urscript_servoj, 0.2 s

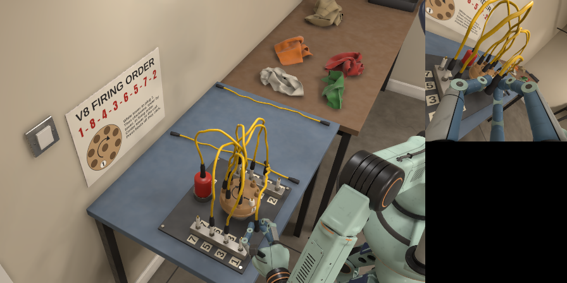R joints -72 59 86 112 -108 55, 320 359 1007, 69 -72 -4, -72 -69 13, 8, tips 0 -16 145, 5 8 141, -6 8 140. Torso joints 292. Base. Camera 113 960 1904, 37 -63 -69, -86 -52 1
servoj([-1.2482, 1.0310, 1.4990, 1.9576, -1.8809, 0.9627])
rq_move(242)
set_thumb([0.000, -0.016, 0.145])
set_index([0.005, 0.008, 0.141])
set_middle([-0.006, 0.008, 0.140])
set_torso([0.292])
set_base([0.000, 0.000, 0.0000])

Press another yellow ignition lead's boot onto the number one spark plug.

servoj([-1.2171, 1.1524, 1.3566, 1.9075, -1.9166, 0.9826])
rq_move(255)
set_thumb([0.000, 0.006, 0.132])
set_index([-0.009, -0.007, 0.128])
set_middle([0.008, -0.005, 0.130])
set_base([0.000, 0.000, 0.0001])
